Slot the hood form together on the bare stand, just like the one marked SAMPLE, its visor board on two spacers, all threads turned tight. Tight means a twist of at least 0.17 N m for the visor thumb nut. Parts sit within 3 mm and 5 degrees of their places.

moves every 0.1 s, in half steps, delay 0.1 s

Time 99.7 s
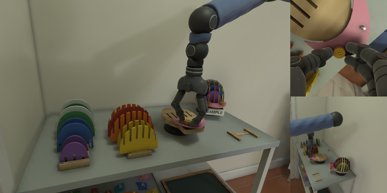C519 R544578410501600500593499462025t500476676i515523678m485524678e627444458

R499498497500402500500
R497496497500400500500
R498498495500400500500t500499500e493476491
R500498496500400500500
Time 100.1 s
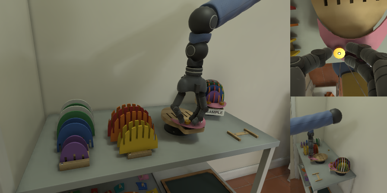C519 R543578410501600500597499526025t500476676i515523678m485524678e625439457

R500496496498400499500
R500498496498400499500e493476491
R502498496500400500500
R502498496500400500500
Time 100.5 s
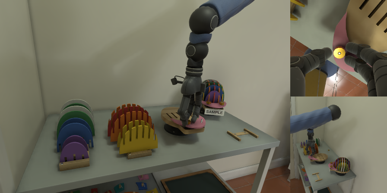C519 R544578410501600500553500585026t500475676i515523678m485524678e623433454

R502498496500400500500e492474488
R499500497498406499500t500503500i500497500m500497500
R500502496498438499500t500504500i500495500m500495500
R500502496500476500500t500504500
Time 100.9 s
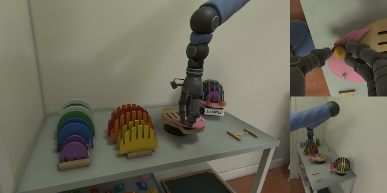C519 R544579409501600500484500599022t500477676i515521678m485521678e620427451

Rt500504500i500495500m500495500
Rt500504500i500495500m500495500
Rt500504500i500501500m500500499
Rt500505498i500496498m500495498
Rt500512495i500490496m500490496
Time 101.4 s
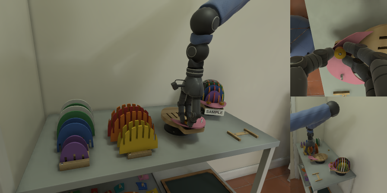C519 R544579409501600500482500598016t500480677i515519679m485519679e620427451

R499498497500508500500t500518492i500484494m500484494
R498498499500542500500t500512495i500489496m500489496
R496496498500578500500e510522511
R496496498502594501500t500513494i500490496m500489496
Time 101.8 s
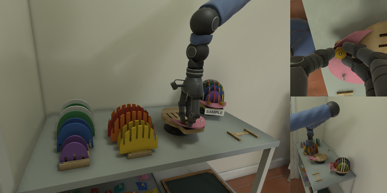C519 R544579409501600500495500600012t500482676i515516677m485517678e620428451

R496498498502598501500t500515494i500489496m500487496
R498496499500600500500t500517492i500487495m500486494e513530514
R498496499500598500500
R498498499501598498500
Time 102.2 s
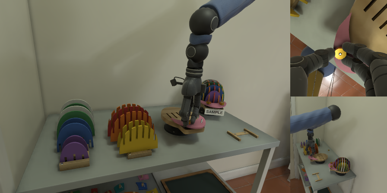C519 R543579409500600500569500572011t500482676i515516677m485516677e623436455

R498496499502598501500m500487495e510528511
R500496500502600501500
R500496500500598500500
R500496500500598500500e512528512
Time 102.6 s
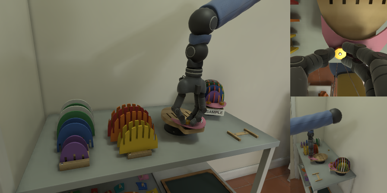C519 R543579410500600500599500516011t500482676i515516677m485516677e625440457

R502496501501600498500
R502496501501600498500
R503496499503598499500e511524509
R503496499502598501500
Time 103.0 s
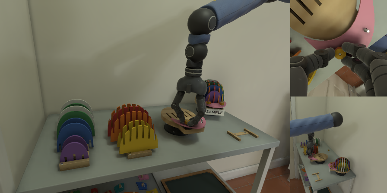C519 R543579410501600499584499446011t500482676i515515677m485516677e627446459

R503496499500598500500e510524507
R503496499500600500500
R503496497501600498500
R503496497501598498500e507522505
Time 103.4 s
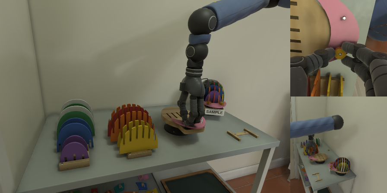C519 R544579411500600500526500403011t500482676i515515677m485516677e630451461

R502498496503598499500
R502498494502598501500
R502496496500596500500e512526507
R502496496500596500500
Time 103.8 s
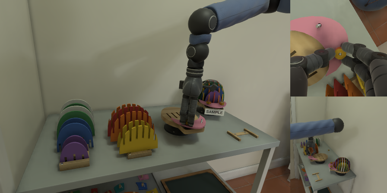C519 R544579411500600500454500411011t500482676i515515677m485517677e631457462

R502498494501596498500e505520504
R501496494501594498500
R500496496501592498500i500489496m500485494
R500498496500590500500e497492497
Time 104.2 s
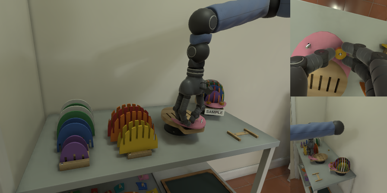C519 R545579410500600500407500462011t500482676i515515677m485517678e632461463

R500498496502590501500e497472497
R499498497503592499500e496488498
R498498499501594498500i500494497m500481493
R499498502500574500500
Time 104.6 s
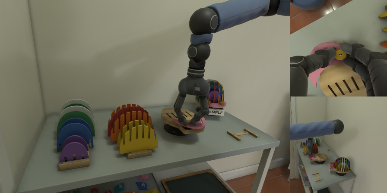C519 R545579409500600501404500528009t500484675i515511676m485520678e631459462

R501498503500538500500
hold
R499498497500498500500
hold
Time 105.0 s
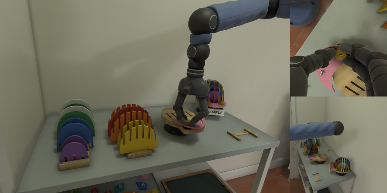C519 R544579409500600500418500558009t500484675i515511676m485520678e631462463

hold
hold
hold
R499498502t500512495i500497499m500485495e503488499
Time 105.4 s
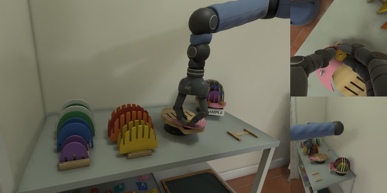C519 R544579409500600500417500556009t500484675i515511676m485520678e631462463

R500498504t500504499i500499500m500495499e502476496
R500496504t500499500i500501500m500501500e500472496
Rt500498500i500502500m500502500e500476496
Rt500498499i500503499m500503499
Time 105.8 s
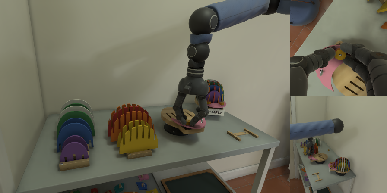C519 R544579409500600500418500557013t500481676i515513677m485520678e630457462

R500494500t500498499i500503499m500504500
R500486496m500502500e501482498
R499478491t500498500e498464495
R498468490t500499500e495442487
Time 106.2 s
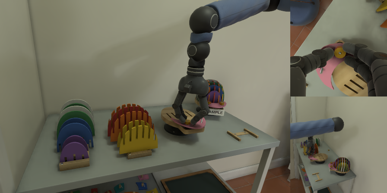C519 R544577409500600500418500557019t500479675i515517676m485523678e630454461

R500462496t500499501i500504501e503448488
R499452497t500498501i500506501
R498452499t500498501i500506501
R498470499t500498501i500504501
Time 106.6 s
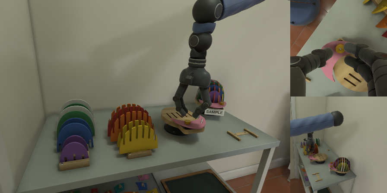C519 R544569409500600500418500557022t500477676i515520677m485523678e630443459

R499488497i500502501
hold
hold
hold
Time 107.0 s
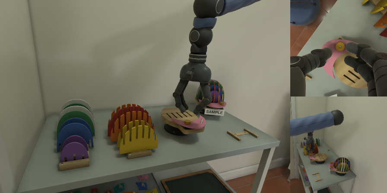C519 R544567409500600500418500557025t500476677i515523678m485523678e631441459

hold
B500500504
B500500515
B500500530
B500500545
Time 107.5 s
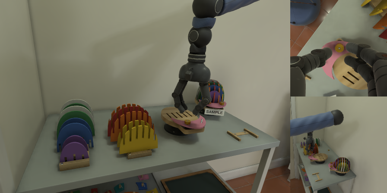C519 R542567407500600500417500555025t500476677i515523678m485523678e628441459

B500500557
B500500564
B500500570
B500500571
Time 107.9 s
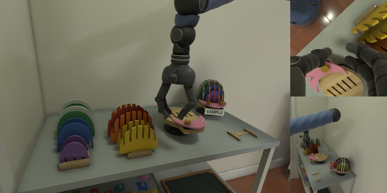C519 R524567394500600500409500541025t500476677i515523678m485523678e600441458

B500500567
B500500558
B500500547
B500500533
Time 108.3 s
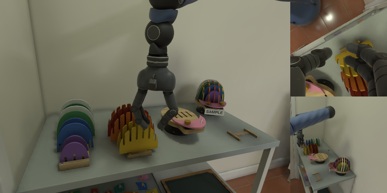C519 R505567373500600500403500523025t500476677i515524678m485523678e568441451

B500500517
hold
hold
hold
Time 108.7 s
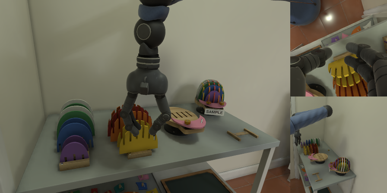C519 R500567366500600500401500516025t500476677i515524678m485523678e558441448

hold
R495480511500496500500t500498500i500501500m500501500
R491460531500492500500
R486458564500490500500t500499500
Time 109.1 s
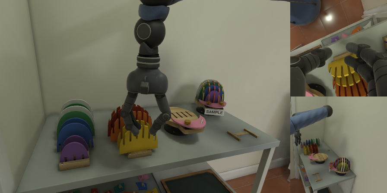C519 R500565367500600500401500515026t500475677i515524678m485523678e559440449

R477468593502488501500e553478529
R471480612503486499500e554484532
R468490619503486499500e548494530
R469498622502486501500e546502529
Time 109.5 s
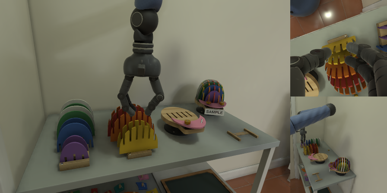C519 R495559386500600501400500506028t500474677i515524678m485524678e569435455

R470504620502486501500e539506526
R470508620502486501500e530510522
R470514620502488501500e522512516
R471518618504488502500e514516513
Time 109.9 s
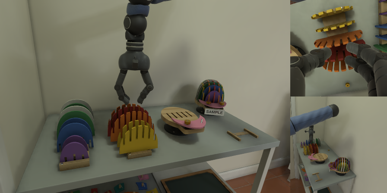C519 R488560413500600500400500496028t500474677i515524678m485524678e578435460

R471522618504488502500e509518510
R469526617504488502500e502524510
R470530615502486501500e493528506
R470536615504486502500e487526501
